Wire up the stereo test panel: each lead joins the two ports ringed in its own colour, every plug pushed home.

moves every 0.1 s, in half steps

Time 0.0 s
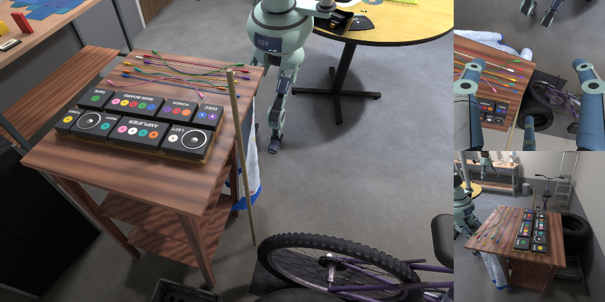C551 R519585491500600500588500452142t500418647i571541647m429541647e544508573

hold
B501499501
B502496502
B504491504
B506486506
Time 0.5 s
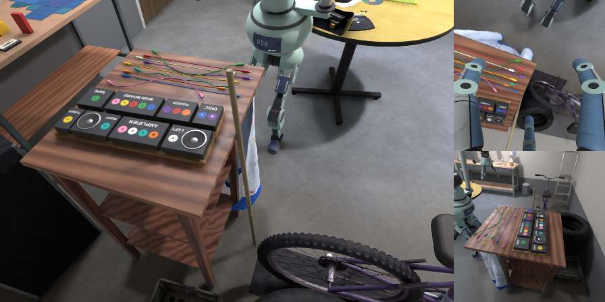C551 R518585491500600500588500453142t500418647i571541647m429541647e542508573

B508482508
B510479510
B512476512
B514472513
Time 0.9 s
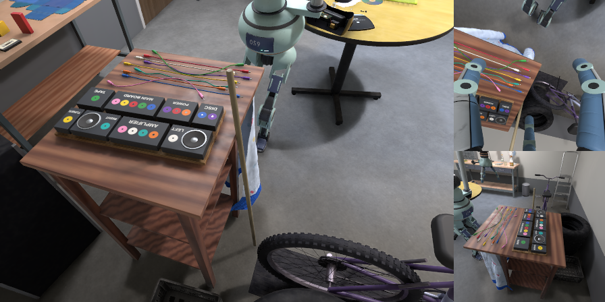C551 R511585491500600500589500455142t500418647i571541647m429541647e532508574

B515469514
B516467516
B517466517
B517464517
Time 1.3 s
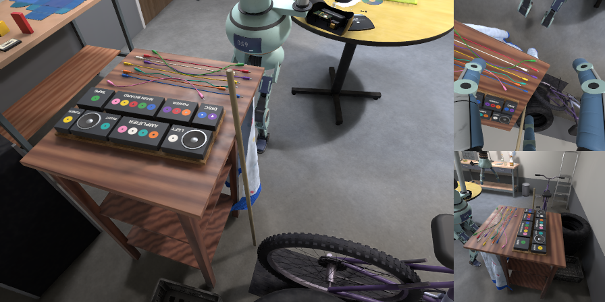C551 R499585490500600500591500459142t500418647i571541647m429541647e516508573

B517463517
B518462518
B518463518
B518465517
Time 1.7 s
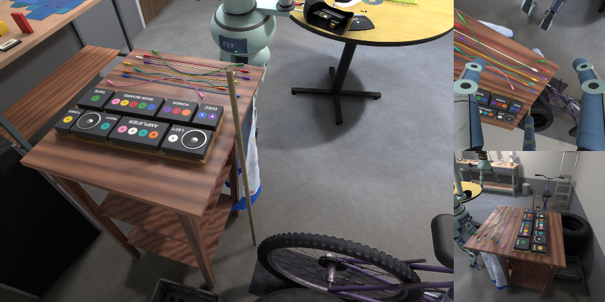C551 R484585488500600500594500465142t500418647i571541647m429541647e498508573

B517467516
B516467515
B514469514
B513473513
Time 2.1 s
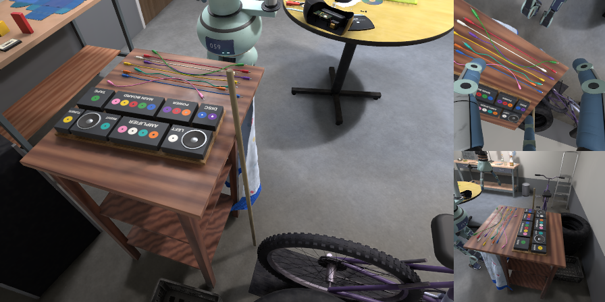C551 R472585485500600500595500469142t500418647i571541647m429541647e482508571

B512476512
B510479510
B508483508
B506487506
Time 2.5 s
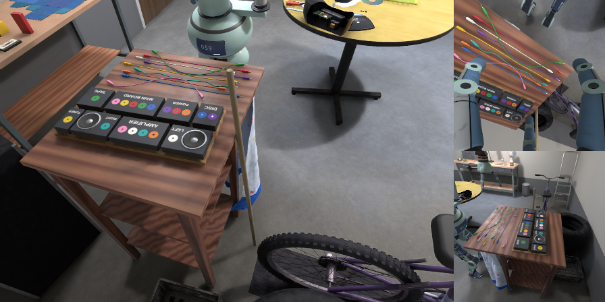C551 R464585483500600500596500472142t500418647i571541647m429541647e472508569

B504491504
B502495502
hold
hold
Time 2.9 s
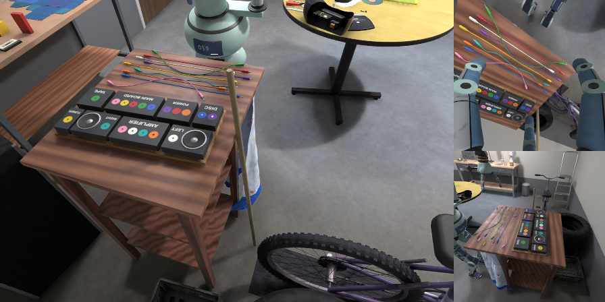C551 R462585483500600500596500473142t500418647i571541647m429541647e469508569

hold
hold
hold
R478512493502508504500t500507500i494497500m506497500
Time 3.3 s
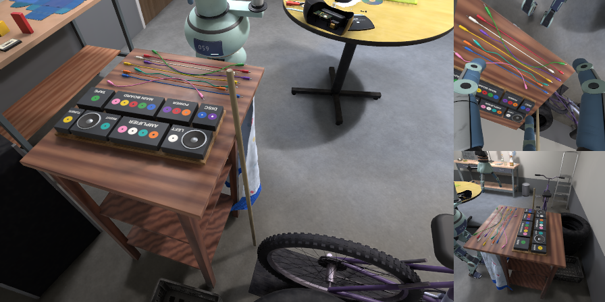C551 R462585483500600500596500473142t500418647i571541647m429541647e469508569

R457526485505514508500t500512500i490494500m510494500
R437540478505516510500t500511500i490494500m510494500
R423548473504514508500t500509499i491495499m509495499
R418552471504512508500t500506500i491495500m509495500
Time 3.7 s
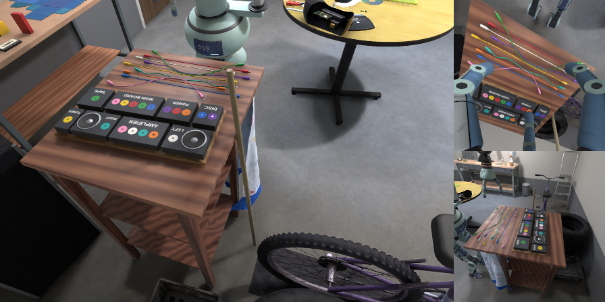C551 R449593479494600504592507463120t500432647i559534647m441534647e468509560

R416554471504510508500t500505500i490495500m510495500
R416554471502510506500t500505500i490494500m510494500
R416554473502508506500t500507500i490494500m510494500
R416556473502508508500t500508500i490494500m510494500
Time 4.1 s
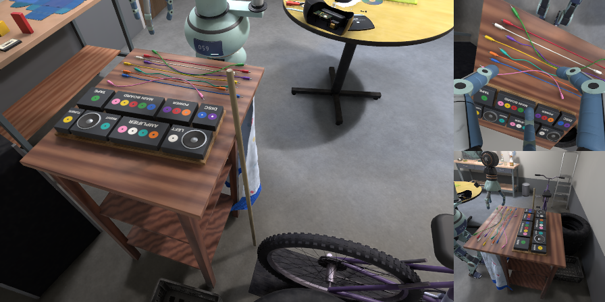C551 R430605473491599507589512456097t500439647i547527647m453527647e463513546

R418556471502508508500t500508500i490494500m510494500
R418558471502510506500t500508500i490494500m510494500
R419558473502508506500t500509500i490494500m510494500
R418560473502508508500t500509500i489494500m511494500
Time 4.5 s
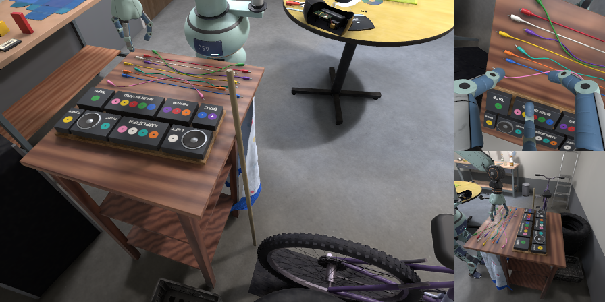C551 R412618467487599510585516450072t500450647i535520647m465520647e455520533

R419560473504510508500t500511500i489494500m511494500
R423562473504510508500t500512500i489494500m511494500
R427564474502510508500t500512500i489493500m511494500
R437560478502510508500t500513500i493496500m507496500
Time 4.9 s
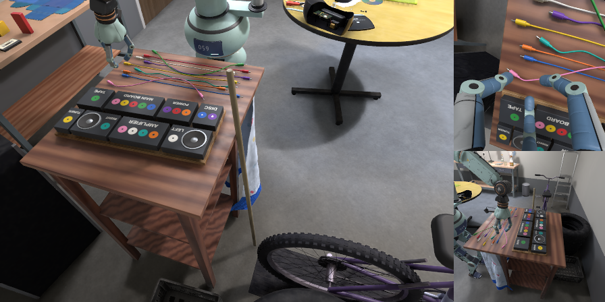C551 R395631462483598514580522444042t500464647i522513647m478513647e445532520

R451552483502510508500t500513500i495497500m505497500
R467546488502510506500t500513500i496498500m504498500
R479538491502508506500t500504498i493496497m507496497
R490522495502506504500t500512494i481489490m519489490
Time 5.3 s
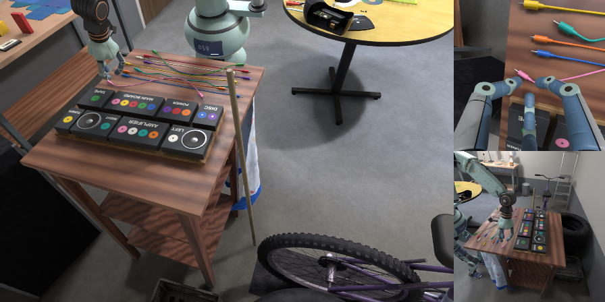C551 R386642459480596517575527439023t500478646i516509647m484509647e439540514

Rt500505498i495497497m505497497
Rt500511497i490494495m510494495
Rt500513495i486493491m514492491
Rt500495502i506504503m494504503
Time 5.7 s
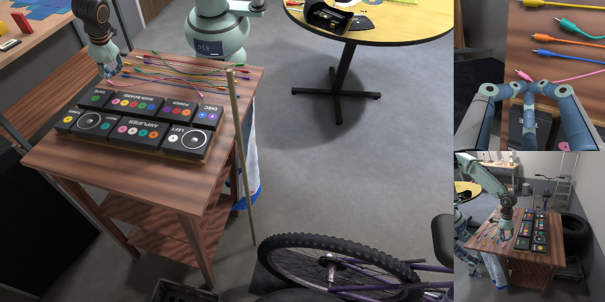C551 R386642459479596518574527438000t500490642i506502641m494502641e439541513

Rt500492504i510508505m490507505
Rt500493504m490507505
Ri506504503
Rt500499501
